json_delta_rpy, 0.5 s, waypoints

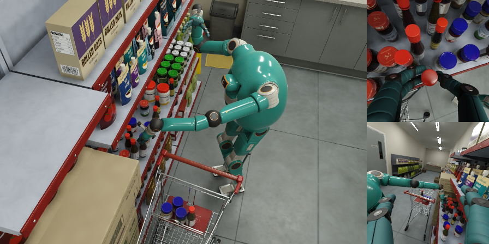R 300 -242 1329, 31 95 -7, 94 -29 20, 126, tips 0 -75 146, 12 74 147, -12 74 147. L 705 146 914, 28 -39 -88, -75 -65 4, 18, tips 0 21 145, 12 -12 146, -12 -15 146. Base. Camera 832 1385 2412, -19 -65 -74, -97 25 3

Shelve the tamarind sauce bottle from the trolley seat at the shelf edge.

{"right": {"position": {"x": -0.2, "y": 0.4, "z": 0.9}, "rotation": {"roll": 0.0, "pitch": -0.1, "yaw": 0.0}}, "left": {"position": {"x": -0.5, "y": 1.4, "z": -3.0}, "rotation": {"roll": 0.1, "pitch": 0.2, "yaw": 0.1}, "grip": 0.21, "thumb": {"thumb_x": 0.0, "thumb_y": 5.1, "thumb_z": 0.1}, "index": {"index_x": 0.0, "index_y": -4.4, "index_z": 0.0}, "middle": {"middle_x": 0.0, "middle_y": -4.8, "middle_z": 0.1}}, "base": {"forward": -0.1, "left": 0.1, "turn_left": 0.0}}
